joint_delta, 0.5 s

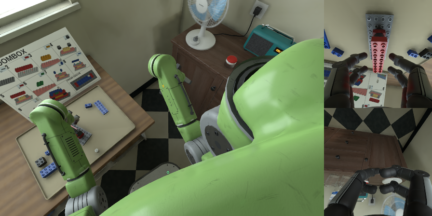R joints 6 -39 73 83 106 127 99, 427 -354 935, 16 -50 -85, 94 34 -2, 0, tips 0 0 147, 18 11 108, -18 11 108, -18 -11 108. L joints -8 -5 26 101 120 128 76, 525 202 885, 36 21 -91, -50 87 0, 49, tips 18 32 146, 18 -32 146, -18 -33 146, -18 33 146. Torso joints 708. Base. Camera 87 -35 1535, 39 -25 -89, -54 -84 0

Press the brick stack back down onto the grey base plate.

R395492409530467214427500t500500500i500500500m500500500r500500500 L505509496492506494501499t500500500i500500500m500500500r500500500 B500500500
